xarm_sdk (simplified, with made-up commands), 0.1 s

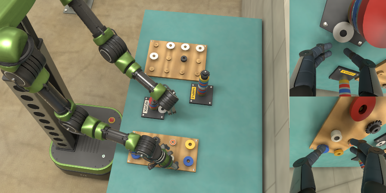R 622 -290 63, 23 41 -88, -70 70 14, 62, tips 0 -40 146, 12 39 147, -12 39 147. L 585 -13 25, 13 6 -99, -38 92 1, 29, tips 0 24 146, 12 -22 147, -12 -22 147. Base. Camera 672 -815 1604, -13 47 -87, 99 16 -6
right.set_servo_cartesian([621.9, -290.0, 62.7, 170.9, 26.6, -139.0])
right.set_gripper_position(417)
right.move_thumb(0.0, -40.1, 145.6)
right.move_index(11.5, 39.0, 146.7)
right.move_middle(-11.5, 39.0, 146.6)
left.set_servo_cartesian([584.5, -12.5, 25.0, 179.6, 8.5, -157.6])
left.set_gripper_position(194)
left.move_thumb(0.0, 23.5, 145.5)
left.move_index(11.5, -22.4, 146.6)
left.move_middle(-11.5, -22.4, 146.6)
base.move(0.0, 0.0, 0.0)

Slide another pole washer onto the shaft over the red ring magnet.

right.set_servo_cartesian([621.8, -289.9, 62.8, 171.0, 26.6, -139.0])
right.set_gripper_position(421)
right.move_thumb(0.0, -40.0, 145.7)
right.move_index(11.5, 39.3, 146.7)
right.move_middle(-11.5, 39.4, 146.5)
left.set_servo_cartesian([569.1, -27.2, 32.7, 184.5, 3.2, -162.0])
left.set_gripper_position(267)
left.move_thumb(0.0, 29.4, 145.5)
left.move_index(11.5, -28.3, 146.5)
left.move_middle(-11.5, -28.3, 146.6)
base.move(0.1, 0.1, 0.0)
